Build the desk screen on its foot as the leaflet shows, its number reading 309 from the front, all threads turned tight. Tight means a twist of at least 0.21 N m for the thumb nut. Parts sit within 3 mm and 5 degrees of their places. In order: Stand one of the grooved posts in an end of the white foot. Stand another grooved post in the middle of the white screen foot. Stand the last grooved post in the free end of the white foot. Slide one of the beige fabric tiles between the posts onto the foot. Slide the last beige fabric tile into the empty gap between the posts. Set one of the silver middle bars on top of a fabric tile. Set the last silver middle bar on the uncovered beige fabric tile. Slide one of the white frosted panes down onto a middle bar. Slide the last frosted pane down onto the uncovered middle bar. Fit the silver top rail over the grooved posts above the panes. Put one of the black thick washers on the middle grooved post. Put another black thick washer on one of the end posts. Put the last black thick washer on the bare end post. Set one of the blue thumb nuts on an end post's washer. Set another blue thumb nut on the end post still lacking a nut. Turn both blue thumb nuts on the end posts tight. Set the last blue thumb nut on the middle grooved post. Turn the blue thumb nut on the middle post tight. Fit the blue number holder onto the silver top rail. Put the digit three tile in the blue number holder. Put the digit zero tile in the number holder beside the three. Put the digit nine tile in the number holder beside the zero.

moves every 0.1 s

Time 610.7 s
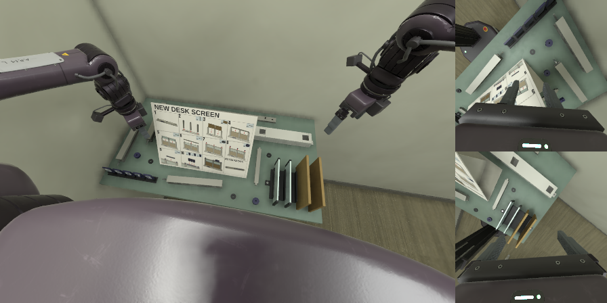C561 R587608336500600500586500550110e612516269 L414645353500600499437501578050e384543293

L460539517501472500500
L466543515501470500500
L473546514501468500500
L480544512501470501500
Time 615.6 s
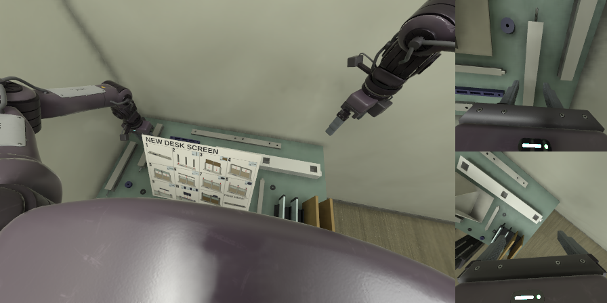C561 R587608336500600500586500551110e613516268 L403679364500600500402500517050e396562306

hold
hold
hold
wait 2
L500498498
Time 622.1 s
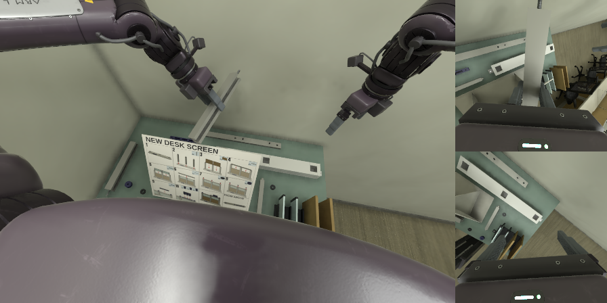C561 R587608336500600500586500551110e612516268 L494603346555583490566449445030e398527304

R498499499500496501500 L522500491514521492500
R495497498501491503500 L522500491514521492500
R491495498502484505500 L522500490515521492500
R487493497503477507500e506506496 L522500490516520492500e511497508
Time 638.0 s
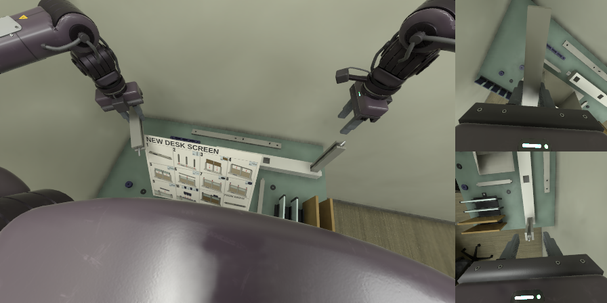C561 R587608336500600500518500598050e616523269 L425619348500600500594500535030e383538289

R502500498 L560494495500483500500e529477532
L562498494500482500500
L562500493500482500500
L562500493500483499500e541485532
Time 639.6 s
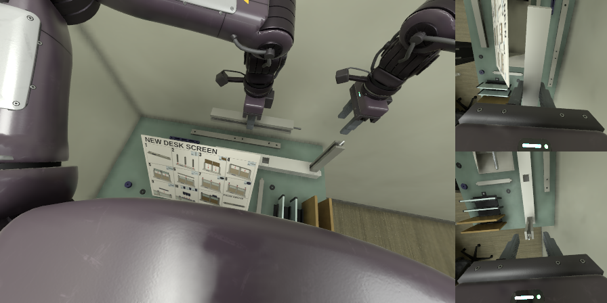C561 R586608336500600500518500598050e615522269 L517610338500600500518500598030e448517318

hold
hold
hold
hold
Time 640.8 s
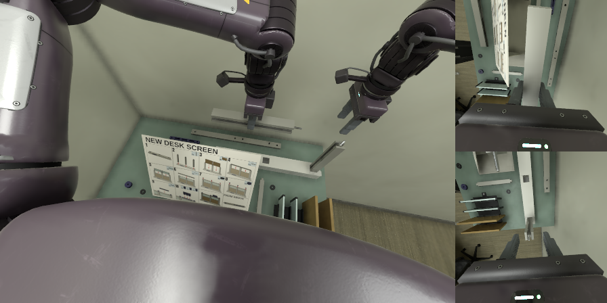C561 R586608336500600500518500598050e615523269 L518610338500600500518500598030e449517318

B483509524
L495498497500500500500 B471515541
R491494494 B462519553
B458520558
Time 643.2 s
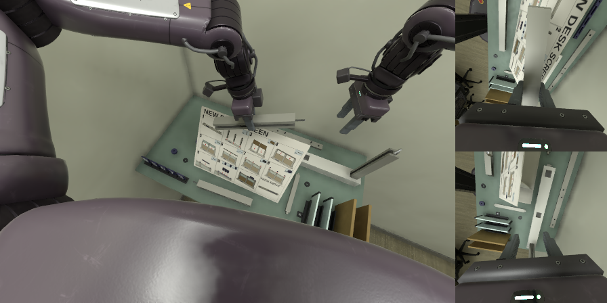C561 R585607336498600501514499599050e616522268 L519611338530595495518500598030e425527320

R481485497504477511505 L503500497495500475500e457530492
R476480496507472513500 L502498497496500477500
R473476495509468514500 L501497496497500481500
R472476494511467515500 L500498497497500486500
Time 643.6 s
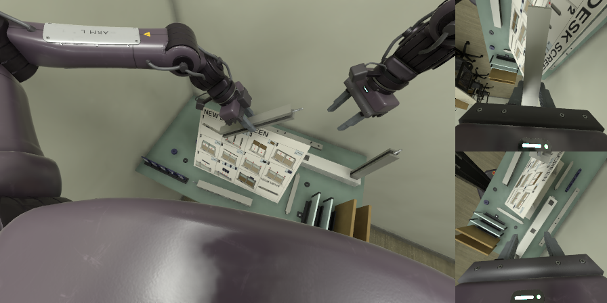C561 R577600335480598505478491597054e620523262 L520612337561578489518500598030e408539315

R472476496513468515500 L500498499498500491500
R473476497515469514500e506502487 L500499500
R472476497518469514500e505503488
R472476496520470514500
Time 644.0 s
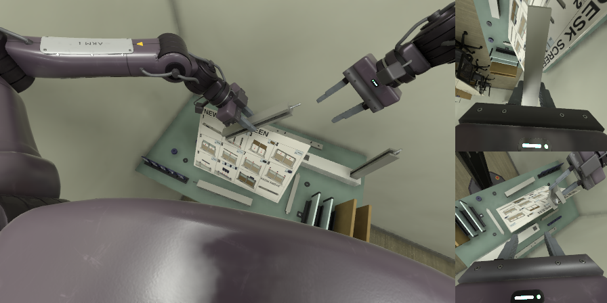C561 R565590334456589509440464571055e623525255 L520611337570571488518500598030e405542314

R473475495521471513500
R475477495520475511500
R478480496518480510500
R484486497513486507500
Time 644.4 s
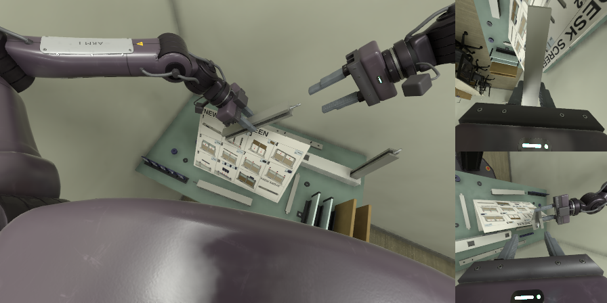C561 R552579332435575512429434523055e626529250 L520611337569571488518500598030e405542314

R491491498508492504500
R495496499504497502500
hold
hold
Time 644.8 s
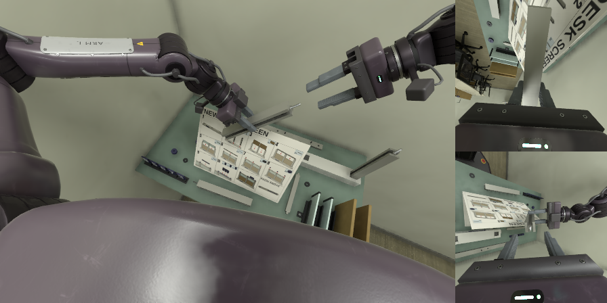C561 R550576332431571513430430513055e627530249 L520611337569571487518500598030e405542314

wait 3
R498500498
L499499498
R499499498
hold
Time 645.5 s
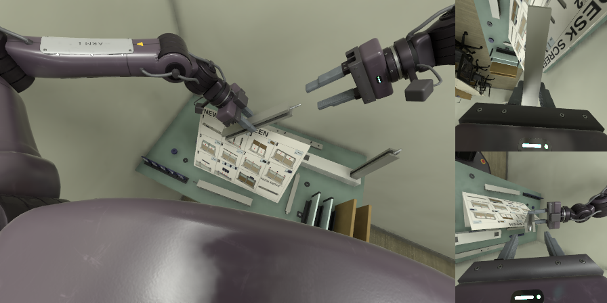C561 R550577332431571513430430513055e627530249 L520611337569571487518500598030e405542314

hold
R496502499
R493506500500500501500
R489512501
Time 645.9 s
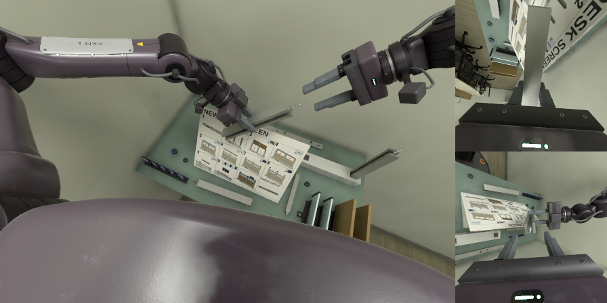C561 R548579332430570513431429513055e627530250 L520611337569571488518500598030e405542314

R484517501501500501500
R480521502
R479521502e495500516
R479520502e495499516
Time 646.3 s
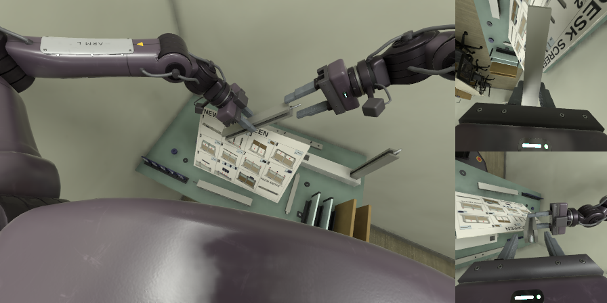C561 R540588333430570513431429512055e626532254 L520611337569571488518500598030e405542314

R480518502
R484514502
R489509501501500501460 L499498499
R493506500501500501460
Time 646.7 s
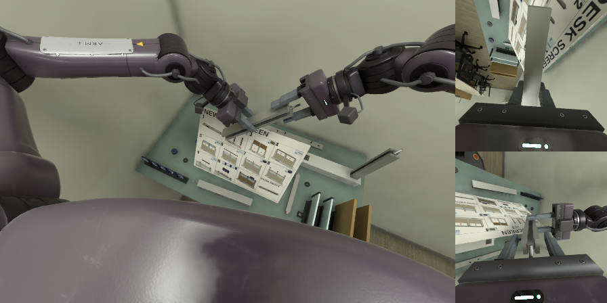C561 R534594334429569513432428512055e624533259 L520611337569571487518500598030e405542313

R497502499500500500460
R499500498500500500460
R499499498500500500462
hold
hold
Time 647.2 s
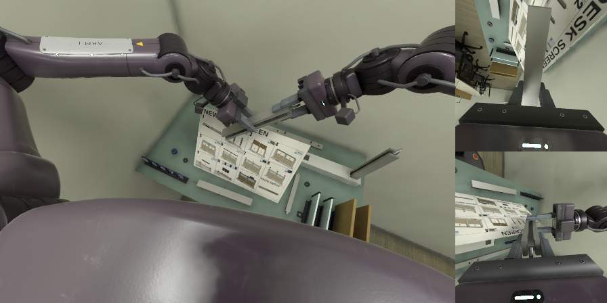C561 R533594335429570513431428512030e624533260 L520611337569571487518500598030e405542314

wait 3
L499499499500500499530
hold
L499499499
hold
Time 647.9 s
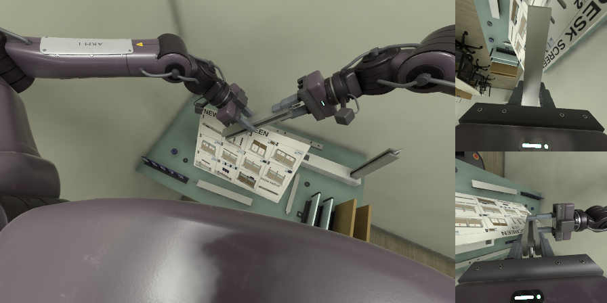C561 R533594334430570513431428512030e624533260 L520611337570571487518500598031e405542313

hold
hold
hold
hold
R499495499
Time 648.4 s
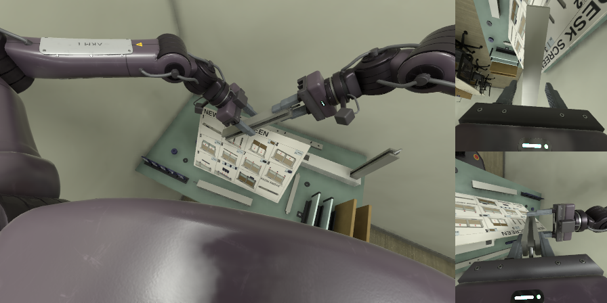C561 R533595334430570513431429512030e624533260 L520611337570570487518500598060e405542313

R500489499
R501481501499501500500
R504472506498503499500
R510468515494506498500
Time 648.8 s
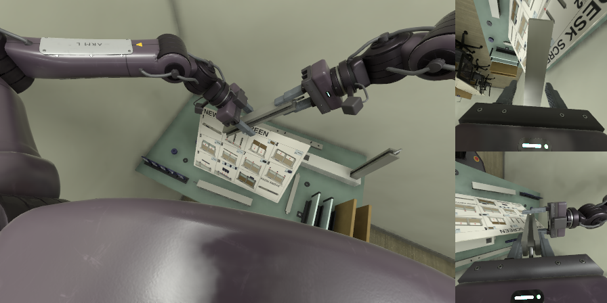C561 R534589335430571513431429514030e623530260 L520611337570570487518500598060e404542313

R517469526490510497500
R522476534487514495500e480478523
R527482541487519494500e476478525
R528492537486520493500e475482525 L497504495500500501500
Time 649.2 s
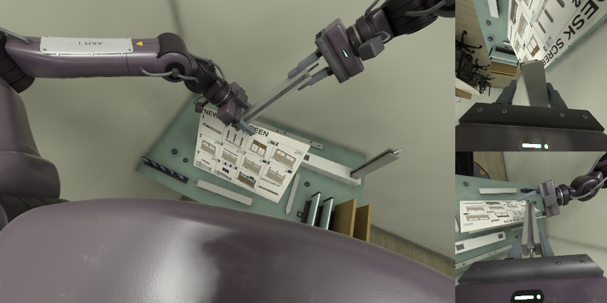C561 R543577349438578508430441541029e615521269 L521611338570570488518499598061e405542313

R528501528487522492500 L495509492500500503500
R525510516488523491500 L493518487502501506490e504498503
R524518507488523491500 L489530481503502510500e507498505
R523522503489524491500 L486540476504502513500e510502507
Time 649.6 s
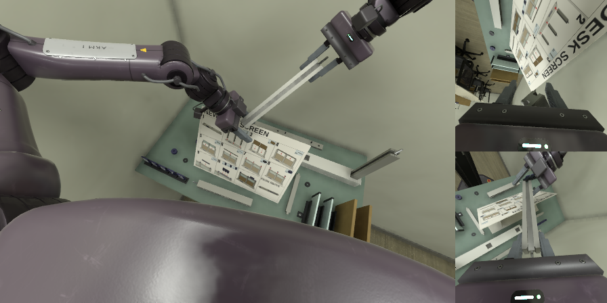C561 R554581357451587506441462571030e607517276 L518619333563577488519499598060e406541314

R522524502490524492500 L483548474505503515500e514505509
R522524503491524492500 L481552473506503516500e520506511
R521525499489523492500 L480552474506503517500e525507513
R521524498489522491500 L480551474505504517500
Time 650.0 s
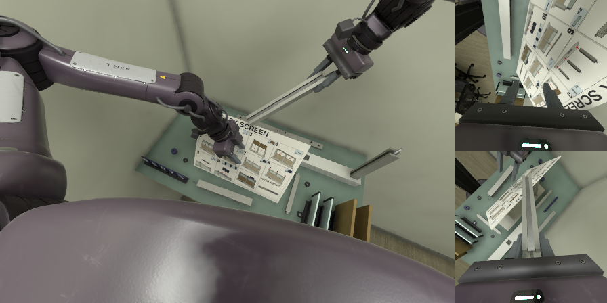C561 R563592359466594507467481592030e606519279 L510641323543590492524497597050e413544318

R522528496490522491500 L480551474504504517500
R524529493492523492500 L480549475504503516500
R528535488493524489500 L480550475505503516500e540520510
R530539484494523488500 L481547477504503516500
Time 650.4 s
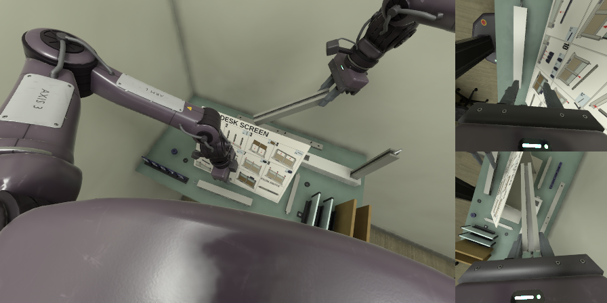C561 R574606356481598504500496600030e606524281 L501664312519598496530498595050e428552324

R530539481495522491500 L483540479503503515500
R528537480496521492500e507514500 L487531483503502511500e523529499
R525532482497519493500e504512501 L491520488502502507500e511526496
R518524486498515494500 L494511493501501504500e506514498
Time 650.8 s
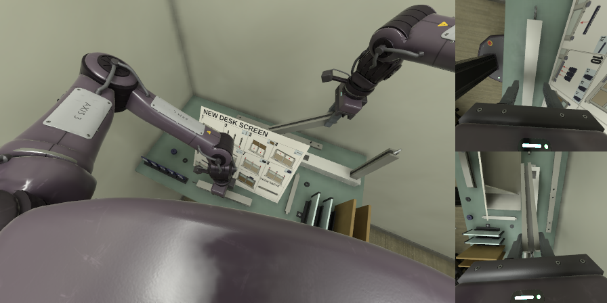C561 R586623349496600501532500595030e609530280 L495678305501600499534500594050e438564324

R510516491499510496500
R504508495499505499500 L498500499
R501502497
hold
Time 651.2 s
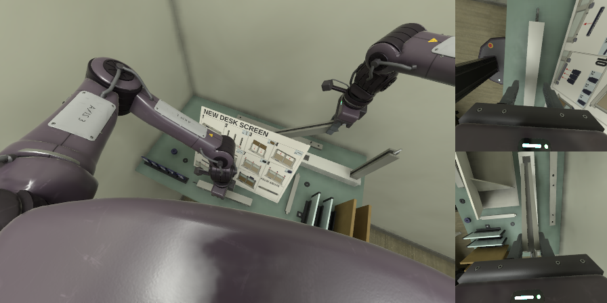C561 R590628347500600499541501591030e611532280 L495680304500600500534500594050e439565324

hold
hold
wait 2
R498497500
hold
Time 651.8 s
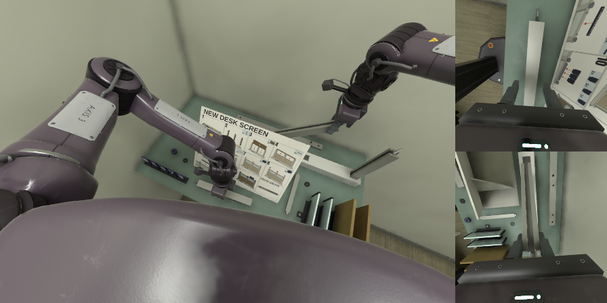C561 R590628347500600499541501591030e610532280 L495679304500600500534500594050e439565324

R498498499
hold
hold
R499497498499500497500
R500496498498499493500
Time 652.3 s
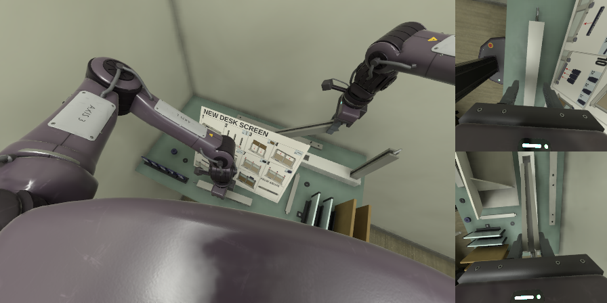C561 R590628347502600499541501591030e609532281 L495679304500600500534500594050e439565324

R501495498496497490500
R502495497495495488500
R502495498495491487500
R503495498496486486500
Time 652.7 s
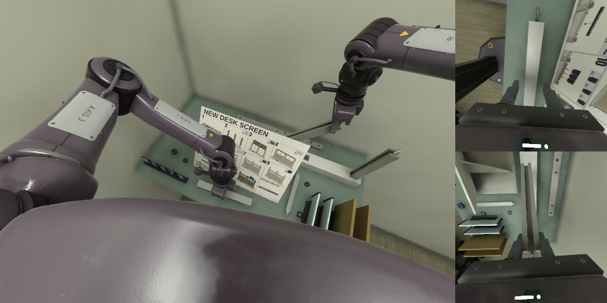C561 R592627346520598493533500594030e602529287 L495680304500600500534500594050e439565324

R504494498496483485500
R505494498497482484500
R505494499498481483500
R504495500500479483500e480492509
